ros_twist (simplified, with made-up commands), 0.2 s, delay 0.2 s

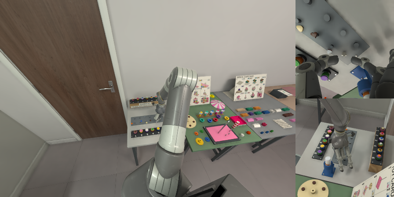R 463 -330 34, -4 -1 -100, 25 -97 0, 32, tips 0 -29 157, 30 124 157, 0 27 160, -30 125 157. Camera 11 111 826, 64 -41 -66, -54 -84 0

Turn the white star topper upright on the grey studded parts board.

twist: {linear: {x: 0.007, y: 0.002, z: -0.061}, angular: {x: 0.00, y: 0.00, z: 0.03}}
gripper: {position: 0.022}
thumb: {thumb_x: 0.000, thumb_y: 0.032, thumb_z: 0.000}
index: {index_x: 0.000, index_y: 0.000, index_z: 0.000}
middle: {middle_x: 0.000, middle_y: -0.026, middle_z: 0.001}
ring: {ring_x: 0.000, ring_y: 0.000, ring_z: 0.000}
